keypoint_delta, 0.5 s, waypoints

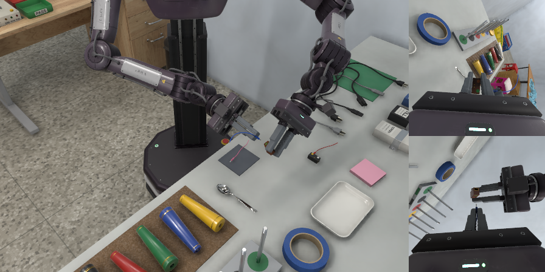R 125 646 657, 64 2 -77, 60 -64 47, 3. L 178 669 623, -53 58 -62, -74 -67 1, 18. Camera 850, 0 70 71, 100 0 0

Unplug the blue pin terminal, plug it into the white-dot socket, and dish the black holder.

R495509502507473505502484505 L514522493533539507512510507
